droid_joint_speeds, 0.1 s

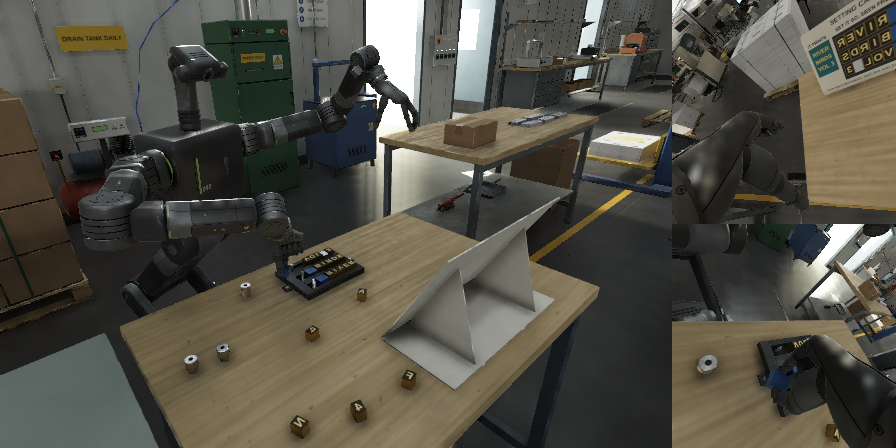R joints 99 48 -99 97 127 -68 -71, 430 -148 84, -1 0 -100, -36 93 0, 11, tips 15 29 124, 15 64 125, 7 44 63, -10 42 56, -22 42 51. L joints 105 52 -56 86 73 -100 27, 541 338 355, 0 0 -100, -100 1 0, 96, tips 15 12 123, 21 -106 124, 4 -106 125, -13 -107 122, -28 -104 102. Torso joints 244. Base. Camera 980 -852 612, -44 79 -42, 88 47 -4

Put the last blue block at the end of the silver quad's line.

[-0.10, -0.85, 0.09, -0.42, 0.15, -0.65, -0.89, 1.00, 0.000, 0.000, 0.000, 0.000, 0.000, 0.000, 0.000, 0.000, 0.000, 0.000, 0.000, 0.000, 0.000, 0.000, 0.000, -0.01, 0.01, 0.00, 0.01, 0.00, 0.00, 0.01, 0.00, 0.000, 0.000, 0.000, 0.000, 0.000, 0.000, 0.000, 0.000, 0.000, 0.000, 0.000, 0.000, 0.000, 0.000, 0.000, 0.003, 0.000, 0.000, 0.00]
